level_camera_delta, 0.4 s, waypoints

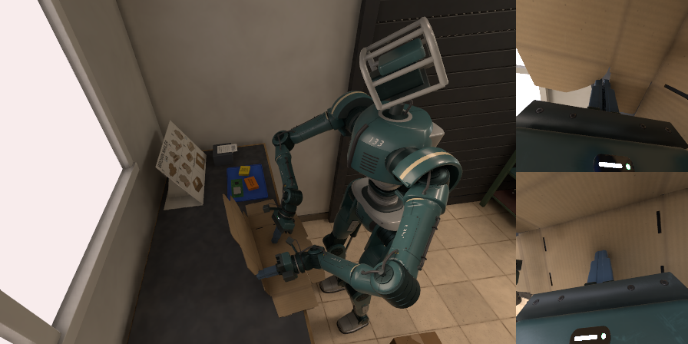R 10 918 664, -38 87 -31, -32 19 93, 0. L -47 859 480, -96 24 -14, 24 97 5, 2. Base. Camera 944, -4 64 77, 100 6 0

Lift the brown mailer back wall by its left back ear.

R501522500499500503500 L541505512497515519506 B500500500
